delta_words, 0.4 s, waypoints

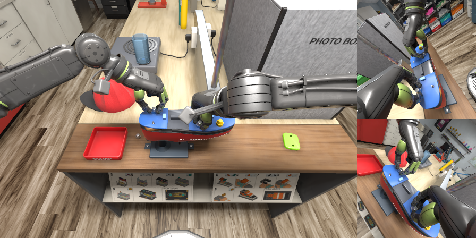R 63 392 313, -1 100 3, -36 -3 93, 11, tips 14 34 124, 24 61 126, 7 58 125, -10 40 63, -21 40 56. L -76 390 366, 3 100 -1, -98 3 -19, 12, tips 15 -34 124, 24 -60 125, 6 -61 125, -10 -40 61, -21 -40 56. Base. Head 0 50. Camera 1397, 0 77 64, 100 0 0

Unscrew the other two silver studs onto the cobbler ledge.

R down 1 tipnear 1 ccw 37 close 11t503515495i498488496m500493497r500500496l500501497 L right 2 ccw 37 close 12t501487495i499508497m500508496r500499496l500499497 B500500500
